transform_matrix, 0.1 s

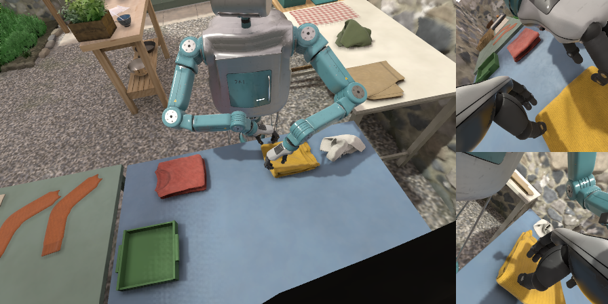R 306 69 84, -1 12 -99, -14 98 13, 36, tips 15 21 124, 21 72 126, 4 73 125. L 437 101 84, -3 12 -99, -22 97 12, 37, tips 15 -21 124, 21 -73 125, 4 -73 125. Base. Camera 996 -7 938, -60 -11 -80, -2 99 -12
right matrix: -0.990 -0.139 -0.014 0.306 -0.140 0.982 0.125 0.069 -0.003 0.126 -0.992 0.084; gripper: 0.036; thumb: 0.015 0.021 0.124; index: 0.021 0.072 0.126; middle: 0.004 0.073 0.125
left matrix: -0.975 -0.221 -0.029 0.437 -0.223 0.967 0.121 0.101 0.001 0.125 -0.992 0.084; gripper: 0.037; thumb: 0.015 -0.021 0.124; index: 0.021 -0.073 0.125; middle: 0.004 -0.073 0.125
base: 0.000 0.000 0.000

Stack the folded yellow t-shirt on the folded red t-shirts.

right matrix: -0.990 -0.143 -0.018 0.308 -0.144 0.983 0.115 0.055 0.001 0.116 -0.993 0.082; gripper: 0.037
left matrix: -0.976 -0.215 -0.027 0.440 -0.217 0.969 0.121 0.090 0.000 0.124 -0.992 0.082; gripper: 0.038; thumb: 0.015 -0.020 0.124
